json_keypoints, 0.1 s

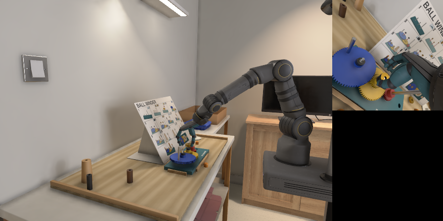R 502 196 94, 0 0 -100, 100 0 0, 38, tips 13 13 105, 20 64 105, 6 64 105. Base. Camera 210 1097 391, 39 -91 -15, -92 -40 1
{"arm": {"points": [502.0, 196.2, 214.4, 473.2, 196.6, 94.4, 531.6, 196.4, 94.5], "thumb": [12.7, 12.8, 104.6], "index": [19.7, 63.9, 105.1], "middle": [5.6, 63.7, 104.9]}, "base": [0.0, 0.0, 0.000]}

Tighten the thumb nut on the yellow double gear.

{"arm": {"points": [517.9, 202.7, 214.1, 495.4, 203.1, 94.0, 541.6, 202.9, 94.3], "thumb": [13.0, 14.9, 104.5], "index": [19.7, 64.0, 105.1]}}
